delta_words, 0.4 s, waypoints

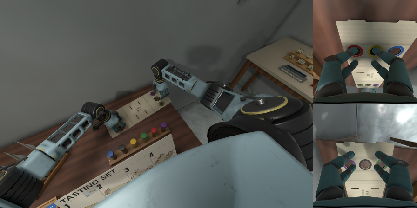R 25 659 499, 3 100 2, 59 0 -81, 45, tips 19 -31 131, 19 31 131, -19 30 131, -19 -31 131. L -209 672 299, 23 96 17, -59 0 81, 32, tips 18 24 131, 19 -24 131, -19 -24 131, -19 24 131. Base. Camera 1472, 0 84 54, 100 0 0

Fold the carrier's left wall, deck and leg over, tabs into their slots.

R down 1 close 1t500500499i500500500m500500500r500500500 L left 53 down 2 near 39 tipaway 0 open 2t500501500i500498501m500500500r500500500 B500500500
